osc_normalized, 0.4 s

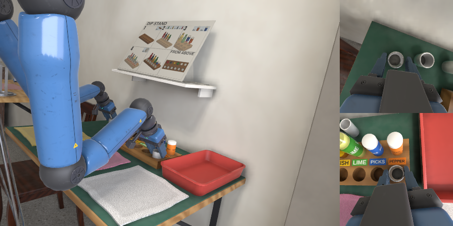R 555 -99 54, 60 8 -80, 14 -99 0, 42. L 702 423 38, 58 10 -81, 17 -99 0, 54. Base. Camera -108 -700 384, 74 64 -19, 67 -73 15

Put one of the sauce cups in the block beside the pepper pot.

[0.000, 0.000, 0.000, 0.000, 0.000, 0.000, -0.20, -0.004, -0.001, -0.001, 0.000, 0.000, 0.000, 0.02, 0.000, 0.000, 0.000]
